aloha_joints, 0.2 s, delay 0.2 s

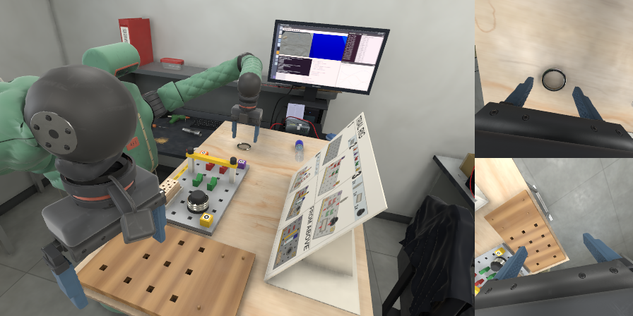R joints -9 116 25 88 115 -105 27, 628 -685 1276, 0 0 -100, -31 -95 0, 110. L joints 117 35 -94 114 -66 91 -14, 625 34 1127, 0 0 -100, 100 -5 0, 78. Torso joints 553. Base. Camera 817 -861 1581, -20 83 -52, 96 27 6
[2.040, 0.607, -1.639, 1.992, -1.147, 1.595, -0.247, 0.71, -0.149, 2.022, 0.440, 1.533, 2.015, -1.831, 0.469, 1.00, 0.553, 0.000, 0.000, 0.000]

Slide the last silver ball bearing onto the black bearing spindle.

[2.015, 0.609, -1.651, 2.008, -1.175, 1.576, -0.243, 0.71, -0.149, 2.022, 0.440, 1.533, 2.015, -1.831, 0.468, 1.00, 0.553, 0.000, 0.000, 0.000]
